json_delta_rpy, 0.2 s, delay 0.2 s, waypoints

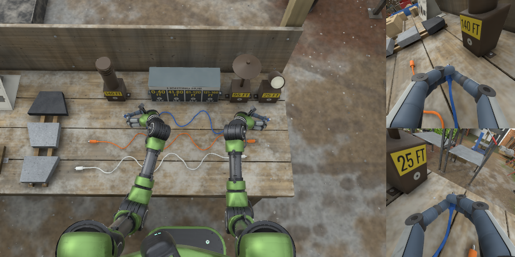R 657 -365 64, 25 -83 -51, -83 -45 32, 0, tips 0 -10 144, 12 1 144, -12 14 147. L 669 242 63, 29 82 -50, 81 -48 -32, 0, tips 0 10 144, 12 -1 143, -12 -14 147. Base. Camera 65 -35 1485, 36 -1 -93, 0 -100 1

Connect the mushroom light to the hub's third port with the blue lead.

{"right": {"position": {"x": -3.7, "y": 34.8, "z": 6.8}, "rotation": {"roll": -0.3, "pitch": 0.2, "yaw": 26.9}, "thumb": {"thumb_x": 0.0, "thumb_y": 6.4, "thumb_z": -2.6}, "index": {"index_x": 0.0, "index_y": -1.1, "index_z": -0.6}, "middle": {"middle_x": 0.0, "middle_y": -11.1, "middle_z": -4.5}}, "left": {"position": {"x": -7.4, "y": -109.8, "z": 5.6}, "rotation": {"roll": 0.0, "pitch": 0.1, "yaw": -26.8}, "thumb": {"thumb_x": 0.0, "thumb_y": -15.4, "thumb_z": -7.2}, "index": {"index_x": 0.0, "index_y": 7.1, "index_z": -3.4}, "middle": {"middle_x": 0.0, "middle_y": 20.6, "middle_z": -9.1}}, "base": {"forward": -0.3, "left": -0.7, "turn_left": 0.0}}
